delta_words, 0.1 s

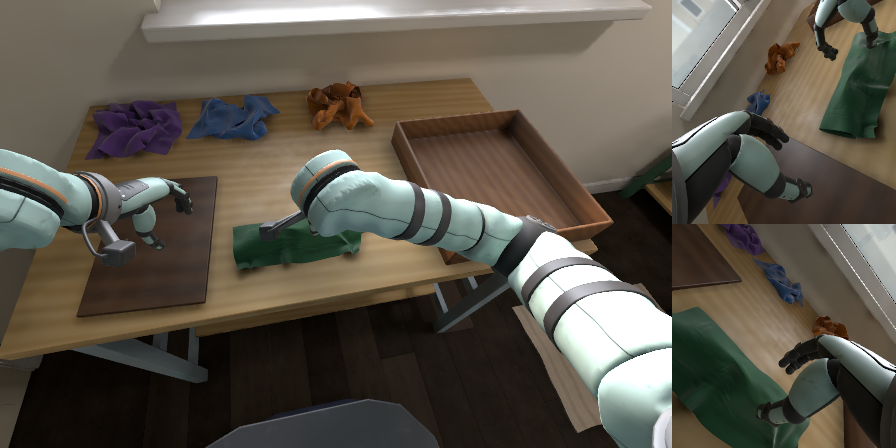R -23 426 290, 0 100 0, -22 0 98, 51, tips 13 8 104, 18 71 105, 4 71 105. L -227 389 240, 0 100 0, -28 0 -96, 53, tips 12 -7 105, 18 -72 105, 3 -72 105. Base. Camera 488, 4 84 54, 100 -5 0

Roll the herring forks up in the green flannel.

R right 10 away 2 tipaway 0 open 9t500496500i500503500m500504500 L right 21 down 6 away 5 ccw 5 open 10t500505500i500496500m500495500
